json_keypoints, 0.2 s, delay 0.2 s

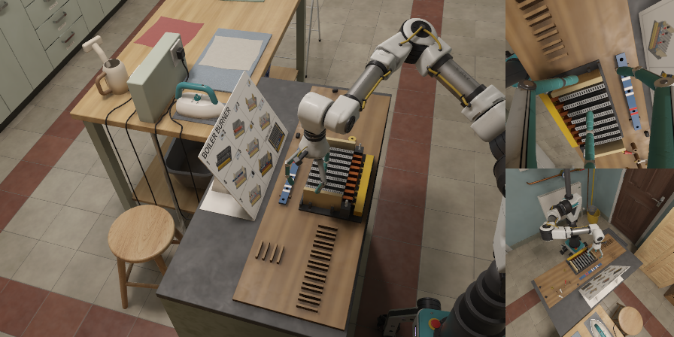R 564 -165 128, 0 1 -100, 55 -84 -1, 89, tips 0 -30 199, 53 31 200, -52 30 199. Base. Camera 486 730 1202, 19 -64 -74, -98 -20 -7
{"arm": {"points": [563.3, -166.7, 248.0, 534.1, -120.0, 128.4, 593.5, -210.8, 127.6], "thumb": [0.0, -30.4, 199.2], "index": [52.9, 30.5, 199.6], "middle": [-52.4, 30.4, 199.4]}, "base": [0.0, 0.0, 0.000]}

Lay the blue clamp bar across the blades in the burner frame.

{"arm": {"points": [583.2, -191.6, 247.5, 542.4, -179.1, 127.5, 624.7, -202.2, 127.6], "thumb": [0.0, -30.9, 199.3], "index": [36.5, 20.8, 199.6], "middle": [-35.8, 20.6, 199.5]}, "base": [0.0, -0.1, 0.000]}
